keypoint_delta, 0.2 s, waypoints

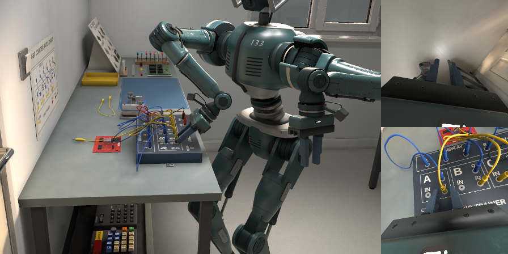R -19 568 1351, -72 70 -7, -10 -1 99, 26. L 328 448 944, 8 99 -15, -91 1 -41, 26. Base. Camera 628, 1 36 93, 100 -4 0

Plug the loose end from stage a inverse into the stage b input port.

R507492501 L500500500 B500500500
